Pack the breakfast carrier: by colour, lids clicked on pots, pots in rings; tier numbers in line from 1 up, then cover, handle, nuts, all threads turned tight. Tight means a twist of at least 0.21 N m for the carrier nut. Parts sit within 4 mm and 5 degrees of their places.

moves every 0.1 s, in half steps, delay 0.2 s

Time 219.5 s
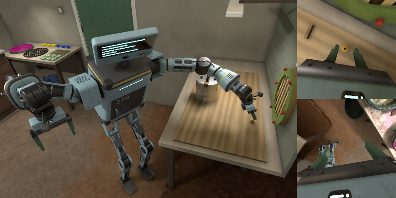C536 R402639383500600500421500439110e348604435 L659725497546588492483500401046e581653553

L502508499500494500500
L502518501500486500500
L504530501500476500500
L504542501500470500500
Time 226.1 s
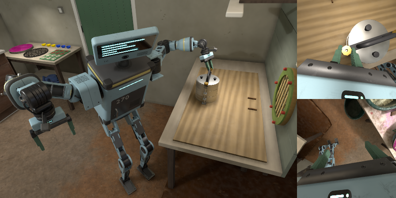C536 R402638383500600500421500439110e348603435 L612690602530588463422500438027e521650640

L498532501501502504500
L498532501
L500528500
hold
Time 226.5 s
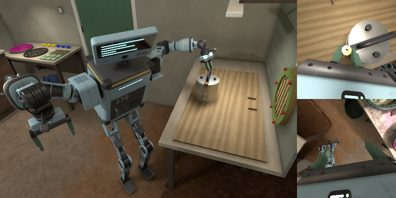C536 R402639383500600500421500439110e348603435 L612691602530587462421500438028e520651640

hold
L500510500
L498498501
L502474499
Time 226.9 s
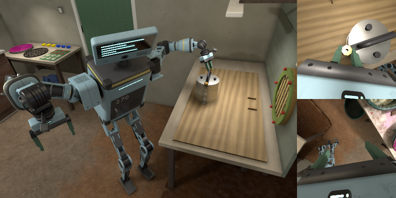C536 R402639383500600500421500439110e348603435 L611692602529588463421500438027e521651640

L500458500
L498462501e504496499
L499470502
L501484504
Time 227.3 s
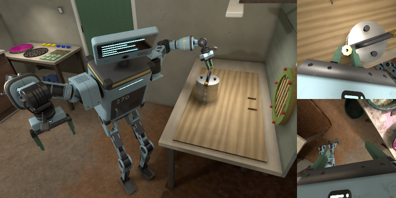C536 R402638383500600500421500439110e348603435 L612685602529588463421500439027e521649640

hold
hold
hold
hold
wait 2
